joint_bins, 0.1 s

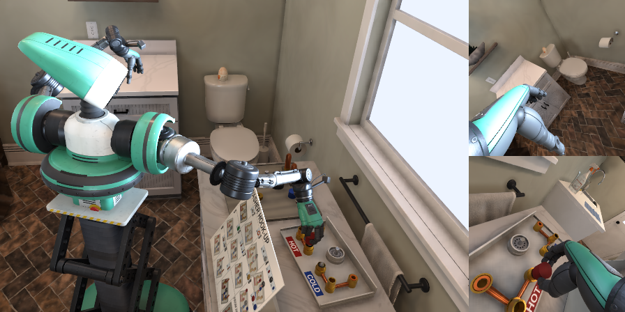R joints 90 116 -111 88 60 -86 124, 96 -737 899, -1 1 -100, -82 -58 0, 27, tips 15 26 124, 24 69 125, 6 68 125, -10 42 56, -22 42 51. L joints 94 31 -55 104 62 -108 58, 490 83 1238, 0 0 -100, -100 0 0, 96, tips 15 12 123, 21 -106 124, 4 -106 125, -13 -107 122, -28 -104 102. Torso joints 309. Base. Camera -918 -646 1884, 81 16 -56, 22 -97 4

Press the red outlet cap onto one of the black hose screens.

128 128 127 128 128 129 129 34 128 128 128 128 128 128 128 128 128 128 128 128 128 128 128 128 128 128 128 128 128 128 255 128 128 128 128 128 128 128 128 128 128 128 128 128 128 128 128 128 128 128
